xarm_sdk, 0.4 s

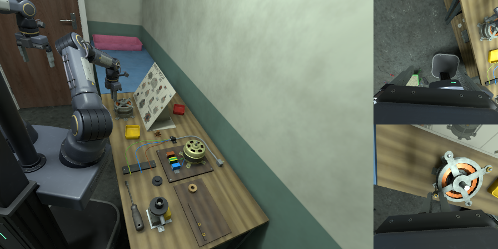R 569 -64 97, 0 0 -100, -63 -78 0, 17. L 381 203 340, 0 0 -100, 0 -100 0, 110. Base. Camera -442 -504 780, 79 -4 -61, 9 -98 18
right.set_servo_cartesian([568.7, -63.8, 96.5, 179.8, 0.0, -38.7])
right.set_gripper_position(131)
left.set_servo_cartesian([381.0, 203.3, 339.9, 180.0, 0.1, 0.0])
left.set_gripper_position(850)
base.move(0.0, 0.0, 0.0)

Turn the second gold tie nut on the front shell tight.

right.set_servo_cartesian([568.7, -64.3, 95.8, 179.9, 0.6, 11.5])
left.set_servo_cartesian([381.0, 203.5, 340.0, 180.0, 0.2, 0.0])
base.move(0.1, 0.0, 0.0)
